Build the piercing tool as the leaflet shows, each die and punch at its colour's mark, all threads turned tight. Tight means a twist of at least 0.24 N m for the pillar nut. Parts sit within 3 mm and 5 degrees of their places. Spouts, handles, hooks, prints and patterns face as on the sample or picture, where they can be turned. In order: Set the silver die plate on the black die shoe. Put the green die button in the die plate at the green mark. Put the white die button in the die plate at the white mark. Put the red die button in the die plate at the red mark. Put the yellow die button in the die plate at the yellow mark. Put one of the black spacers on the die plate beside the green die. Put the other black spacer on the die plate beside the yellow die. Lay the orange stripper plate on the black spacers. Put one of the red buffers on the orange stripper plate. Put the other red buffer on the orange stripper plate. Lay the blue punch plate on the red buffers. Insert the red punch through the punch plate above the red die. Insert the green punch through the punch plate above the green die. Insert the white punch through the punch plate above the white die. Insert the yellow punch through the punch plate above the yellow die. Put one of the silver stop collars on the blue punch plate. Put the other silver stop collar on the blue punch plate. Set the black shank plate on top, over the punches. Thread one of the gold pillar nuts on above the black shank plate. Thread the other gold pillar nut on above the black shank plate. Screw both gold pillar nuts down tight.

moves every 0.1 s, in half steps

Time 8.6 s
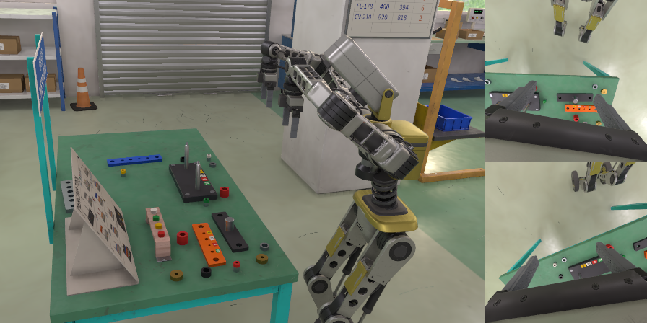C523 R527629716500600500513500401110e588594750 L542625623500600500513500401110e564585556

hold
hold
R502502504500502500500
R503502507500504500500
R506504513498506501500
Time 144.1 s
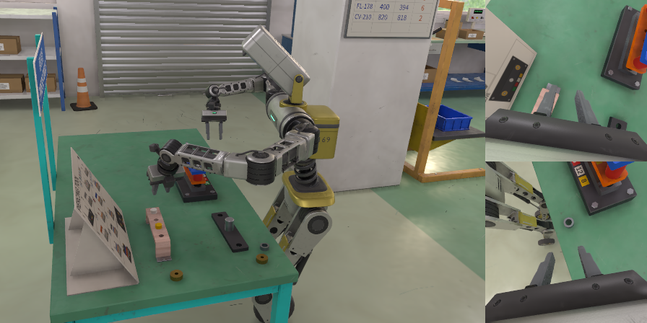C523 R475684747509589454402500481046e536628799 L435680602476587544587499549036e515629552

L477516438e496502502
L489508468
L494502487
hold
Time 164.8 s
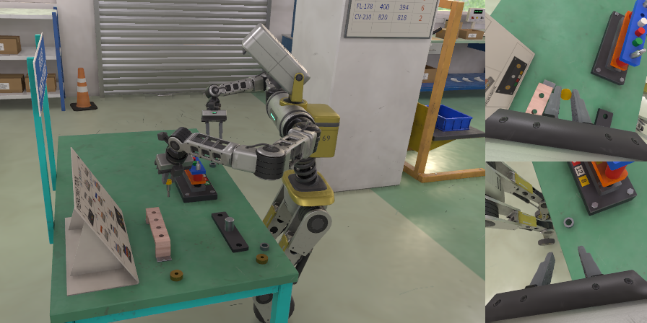C523 R475684747509589454402500481046e536627799 L443668607476587544588500548020e521623549

L513482629
L513482629e447476537
L511482630e440472546
L512482627e439470554
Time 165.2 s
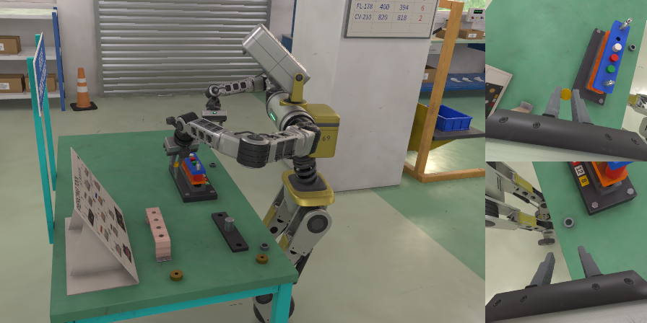C523 R475684747509589454402500481046e536627799 L445664635476586544588500548020e509618557

L512482627e437472563
L512482627
L511482630
L511484630
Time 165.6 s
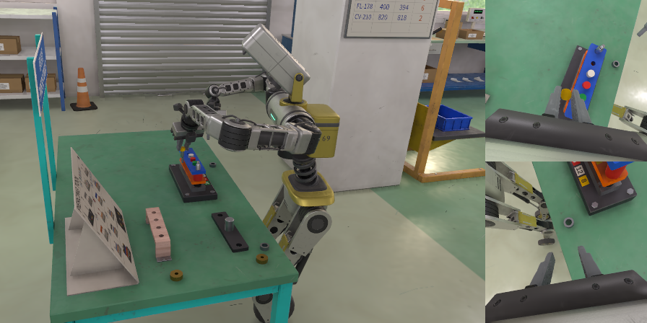C523 R475684747509589454402500481046e536627799 L448661660476587544588500548020e496612572

L512488627
L510492624
L511498615
L508510581
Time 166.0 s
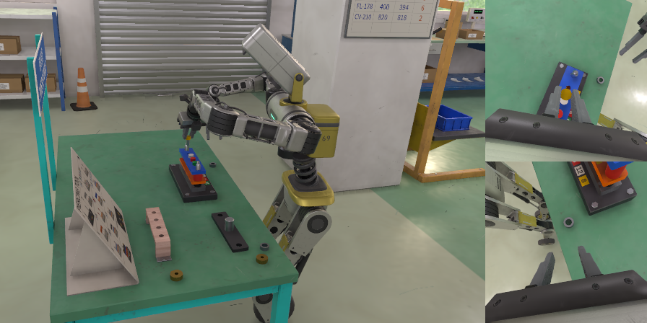C523 R475684747509589454402500481046e536627799 L450660686476587544588500548020e486609594

L506520544
L501518515
hold
hold
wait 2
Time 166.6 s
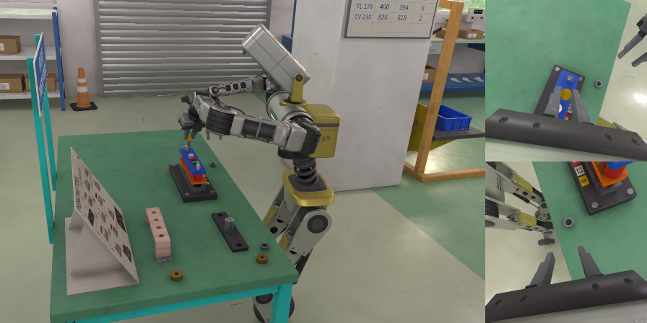C523 R475684747509589454402500481046e536627799 L451663692476586544588500548020e484610599

hold
hold
L500510500
L502522499e499500503
L502526499e498506501
